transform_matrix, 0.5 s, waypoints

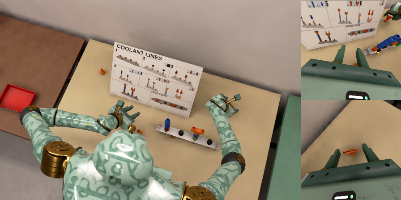R 611 -302 44, 49 -37 -79, -60 -80 0, 69. L 397 119 148, 68 -34 -65, -46 -89 -1, 34. Base. Camera -109 -152 1663, 36 13 -93, 32 -95 -1
right matrix: 0.630 -0.603 0.489 0.611 -0.475 -0.798 -0.371 -0.302 0.614 0.001 -0.789 0.044; gripper: 0.069
left matrix: 0.572 -0.460 0.679 0.397 -0.306 -0.888 -0.344 0.119 0.761 -0.011 -0.649 0.148; gripper: 0.034
base: 0.000 0.000 0.000

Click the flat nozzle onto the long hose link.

right matrix: 0.628 -0.602 0.493 0.612 -0.470 -0.798 -0.376 -0.303 0.620 0.005 -0.784 0.043; gripper: 0.029
left matrix: 0.572 -0.460 0.679 0.397 -0.306 -0.888 -0.344 0.119 0.761 -0.010 -0.648 0.148
